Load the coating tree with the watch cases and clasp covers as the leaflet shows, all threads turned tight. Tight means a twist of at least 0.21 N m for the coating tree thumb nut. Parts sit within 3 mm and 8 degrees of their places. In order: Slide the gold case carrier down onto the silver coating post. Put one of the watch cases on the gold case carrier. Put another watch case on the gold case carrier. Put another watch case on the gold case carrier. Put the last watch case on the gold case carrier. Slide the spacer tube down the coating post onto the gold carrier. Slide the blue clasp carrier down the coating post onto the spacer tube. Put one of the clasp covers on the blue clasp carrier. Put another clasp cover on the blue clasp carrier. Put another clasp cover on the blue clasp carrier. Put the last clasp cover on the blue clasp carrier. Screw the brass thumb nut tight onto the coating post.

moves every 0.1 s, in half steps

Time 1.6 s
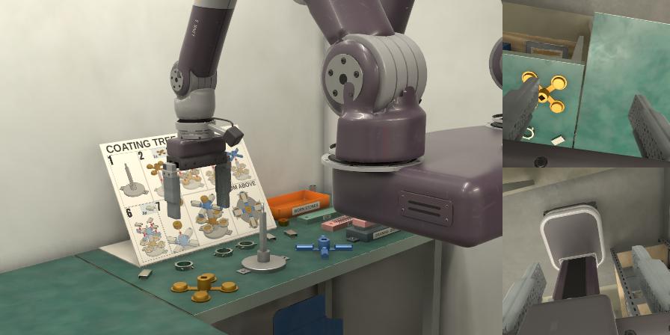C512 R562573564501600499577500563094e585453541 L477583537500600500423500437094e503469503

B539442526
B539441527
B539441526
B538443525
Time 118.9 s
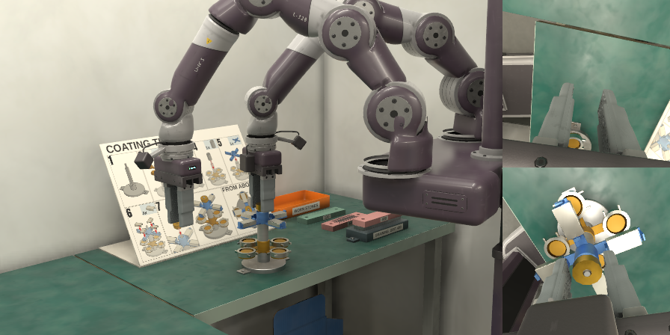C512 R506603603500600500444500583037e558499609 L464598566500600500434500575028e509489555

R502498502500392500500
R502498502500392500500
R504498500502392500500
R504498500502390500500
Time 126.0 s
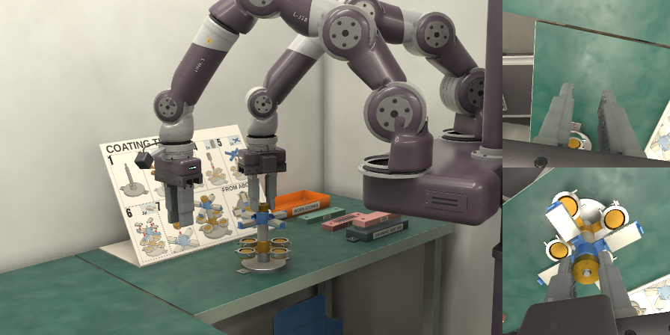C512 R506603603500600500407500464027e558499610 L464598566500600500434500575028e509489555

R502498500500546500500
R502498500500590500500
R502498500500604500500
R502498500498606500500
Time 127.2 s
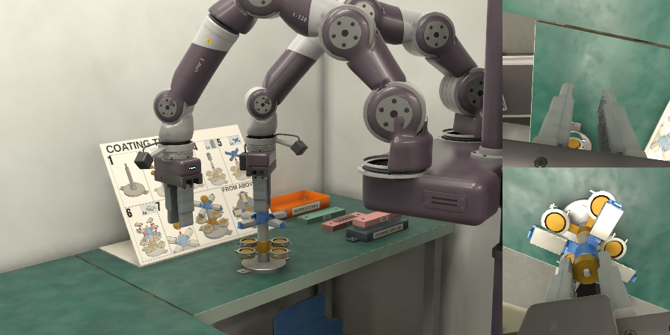C512 R506603603501600501531499595027e558499609 L464598566500600500434500575028e509489555

R502498500498606502500
R502498500498604502500
R502498500498604502500
R502498500498604502500
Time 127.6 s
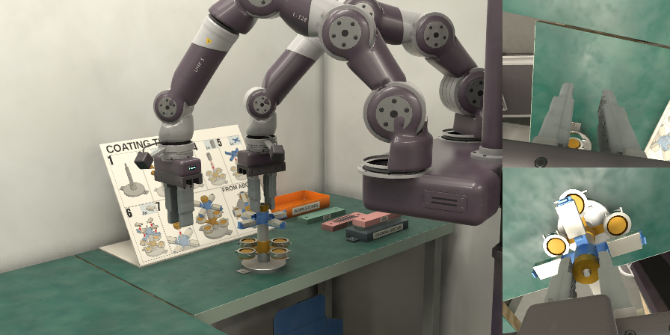C512 R506603603501600501590499544027e558499609 L464598566500600500434500575028e509489555

R502498500498604502500
R502498500498602504500
R502498500498588504500
R502498500498572502500
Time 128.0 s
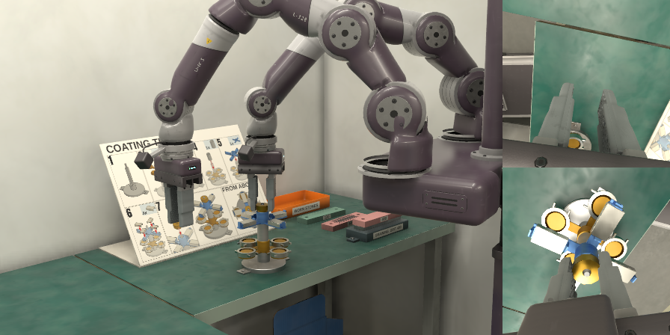C512 R506603603501600500597499474027e558499610 L464598566500600500434500575028e509489555

R502498500500554502500
R502498500500538502500
R502498500500520502500
hold
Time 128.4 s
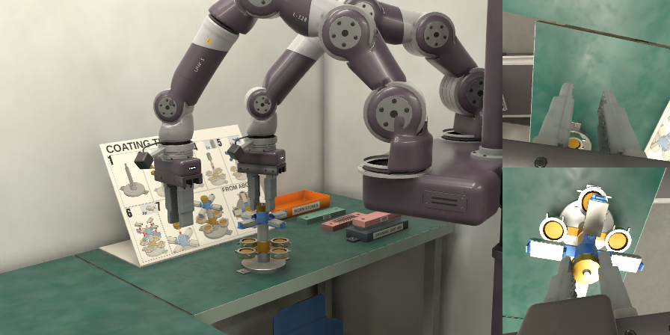C512 R506603603501600500588499453027e558499610 L464598566500600500434500575028e509489555

hold
R502498500500516502500
R502498500500528502500
R502498500500520502500
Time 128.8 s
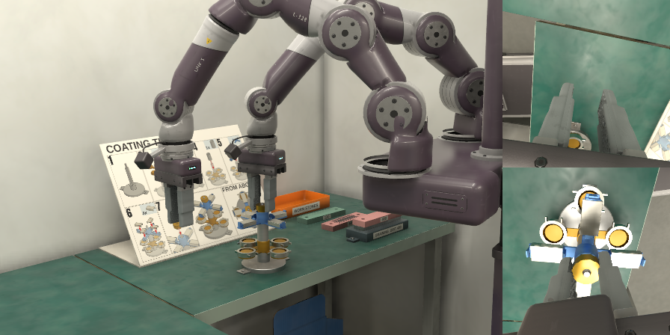C512 R506603603501600500583499444027e558499610 L464598566500600500434500575028e509489555

hold
hold
R502498500500504500510
hold
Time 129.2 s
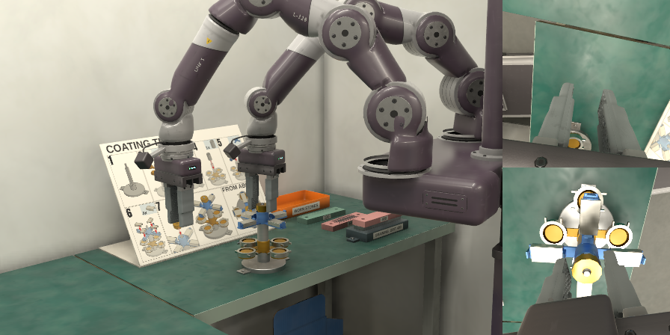C512 R506603603501600500582499442037e558499610 L464598566500600500434500575028e509489555

hold
hold
R502496500
R502486500
R502472500
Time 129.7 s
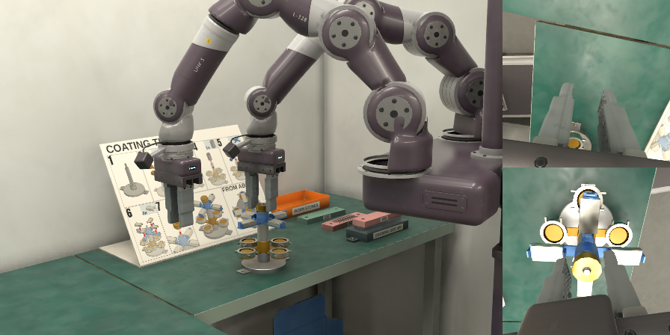C512 R506602603500600500581499442037e558499610 L464598566500600500434500575028e509489555

R504450502
R504428502500500500540
R504420500500500500540
R504422500500500500540
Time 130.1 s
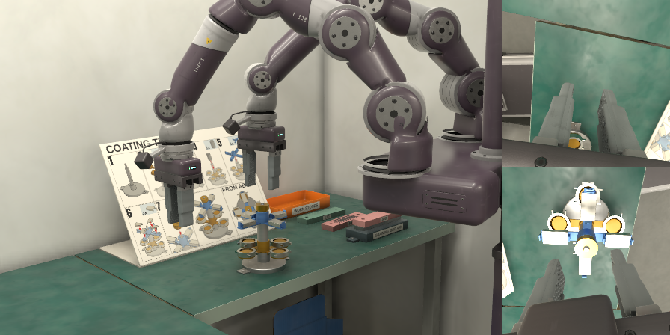C512 R506588603500600500581500442067e563491610 L464598566500600500434500575028e509489555

R502442500500500500527
R502464502
R502482502
hold
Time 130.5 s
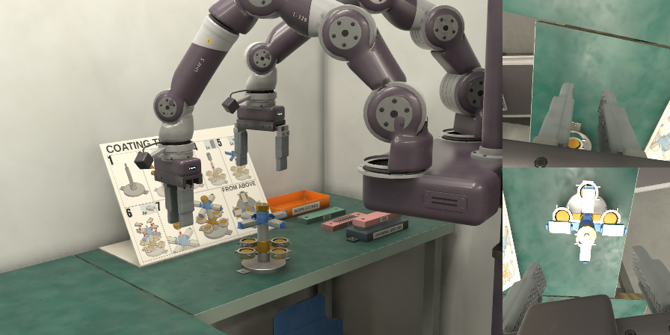C512 R506579603500600500581500442094e566487611 L464598566500600500434500575028e509489555

R504498500
hold
hold
hold
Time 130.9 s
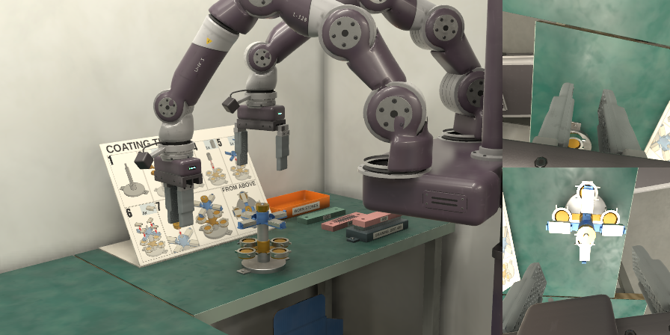C512 R506579603500600500581500442094e566487611 L464598566500600500434500575028e509489555

hold
hold
hold
hold
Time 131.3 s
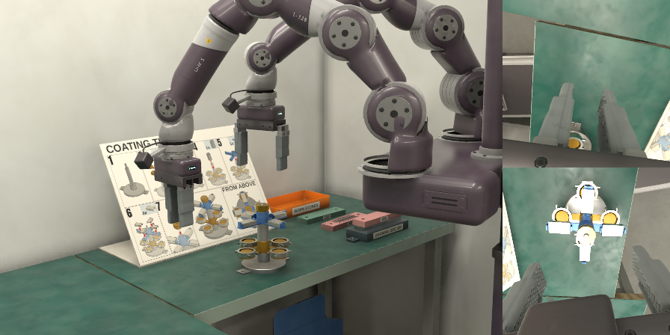C512 R506579603500600500581500442094e566487611 L464598566500600500434500575028e509489555

done
